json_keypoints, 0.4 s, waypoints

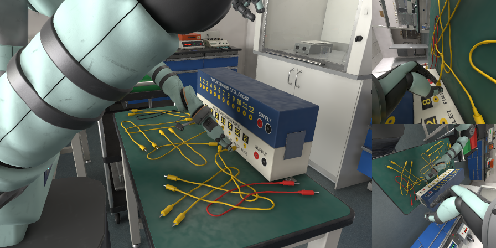R 499 -99 452, 46 -39 -80, 0 90 -44, 8, tips 13 24 105, 13 54 105, 6 37 63. L 578 141 55, 65 1 -76, -8 100 -5, 2, tips 14 -29 105, 13 -50 105, 5 -37 53. Base. Camera 255 -554 458, 24 89 -39, 97 -26 -1
{"right": {"points": [444.4, -51.9, 548.5, 499.2, -111.1, 458.6, 499.1, -85.9, 446.3], "thumb": [12.9, 24.5, 104.7], "index": [12.7, 53.5, 105.5], "middle": [5.5, 36.6, 62.9]}, "left": {"points": [500.9, 139.7, 146.4, 577.5, 151.7, 54.2, 579.1, 130.0, 55.3], "thumb": [13.7, -29.4, 104.6], "index": [13.4, -50.1, 105.3], "middle": [5.5, -37.4, 53.2]}, "base": [0.0, 0.0, 0.000]}

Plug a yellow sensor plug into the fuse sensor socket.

{"right": {"points": [444.9, -51.8, 548.3, 499.6, -110.9, 458.3, 499.5, -86.0, 446.1], "thumb": [13.0, 24.5, 104.7], "index": [13.0, 53.9, 105.8], "middle": [5.5, 37.3, 62.3]}, "left": {"points": [507.2, 141.8, 146.2, 585.0, 152.2, 54.8, 586.3, 131.9, 55.9], "thumb": [14.3, -37.0, 102.3], "index": [14.6, -42.4, 102.8], "middle": [5.4, -37.4, 53.5]}}
